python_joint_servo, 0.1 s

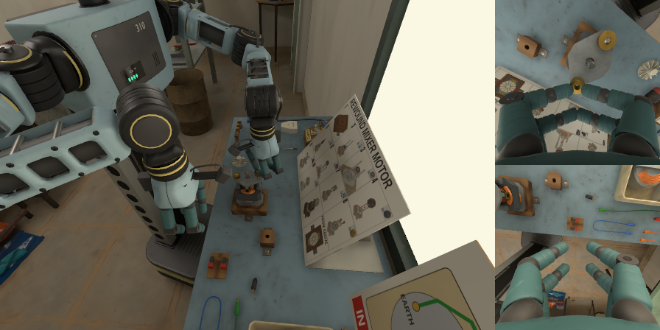R joints 74 75 -71 121 -92 95 -66, 403 -299 251, 0 0 -100, 37 -93 1, 24, tips 19 -20 131, 19 20 131, -19 21 131, -19 -20 131. L joints 71 4 -84 74 70 -89 25, 467 -51 147, 0 0 -100, -71 70 0, 8, tips 19 12 108, 19 -12 109, -19 -6 108, -19 5 108. Torso joints 778. Base. Camera 611 -478 619, -29 65 -70, 94 34 -7
right.servo_j([1.290, 1.304, -1.242, 2.117, -1.613, 1.657, -1.146])
right.gripper.move(0.024)
right.move_thumb(0.019, -0.020, 0.131)
right.move_index(0.019, 0.020, 0.131)
right.move_middle(-0.019, 0.021, 0.131)
right.move_ring(-0.019, -0.020, 0.131)
left.servo_j([1.242, 0.066, -1.458, 1.293, 1.229, -1.558, 0.431])
left.gripper.move(0.008)
left.move_thumb(0.019, 0.012, 0.108)
left.move_index(0.019, -0.012, 0.109)
left.move_middle(-0.019, -0.006, 0.108)
left.move_ring(-0.019, 0.005, 0.108)
torso.move(0.778)
base.move(0.000, 0.000, 0.000)

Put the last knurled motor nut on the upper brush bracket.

right.move_thumb(0.019, -0.020, 0.130)
right.move_ring(-0.019, -0.021, 0.131)
left.servo_j([1.234, 0.064, -1.462, 1.289, 1.224, -1.550, 0.431])
left.gripper.move(0.000)
left.move_thumb(0.019, 0.006, 0.104)
left.move_index(0.019, -0.003, 0.102)
left.move_middle(-0.019, 0.002, 0.102)
left.move_ring(-0.019, -0.002, 0.102)
